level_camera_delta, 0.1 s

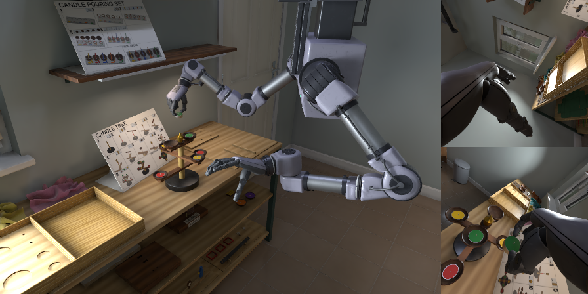R -196 537 1441, -2 100 -2, -61 -3 -79, 19, tips 15 22 108, 23 68 110, 5 45 65, -12 42 57, -28 39 52. L 13 542 836, -66 61 -44, 74 62 -25, 96, tips 15 12 123, 26 -105 124, 5 -106 125, -16 -106 122, -40 -102 103. Base. Camera 851, 1 44 90, 100 -1 0

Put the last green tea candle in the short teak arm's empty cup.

R492493462500481500485t501503499i500495498m500499501r500500500l500500500 L500500500500500500500t500500500i500500500m500500500
